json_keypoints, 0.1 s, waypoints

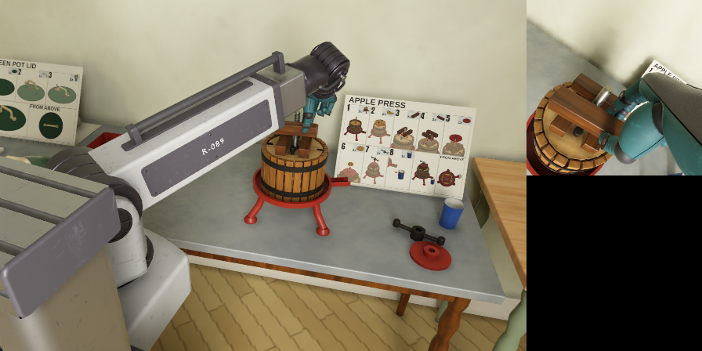R 601 -195 318, -2 13 -99, 99 16 0, 22, tips 15 27 122, 23 65 123, 7 65 122, -8 29 64, -17 31 57. Base. Camera -342 -429 771, 79 29 -53, 36 -93 3
{"arm": {"points": [604.1, -211.3, 437.1, 580.5, -198.6, 318.2, 622.2, -191.8, 318.2], "thumb": [15.2, 27.5, 121.6], "index": [22.9, 64.8, 122.9], "middle": [7.0, 64.6, 122.2], "ring": [-8.2, 28.9, 64.5], "little": [-17.3, 30.9, 56.8]}, "base": [0.0, 0.0, 0.000]}

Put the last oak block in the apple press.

{"arm": {"points": [608.8, -209.5, 422.1, 592.4, -195.6, 303.2, 619.6, -191.2, 303.2], "thumb": [18.3, 54.5, 109.9], "index": [21.0, 49.3, 118.5], "middle": [5.9, 50.2, 116.2], "ring": [-8.7, 29.2, 63.3], "little": [-16.7, 30.9, 57.5]}}
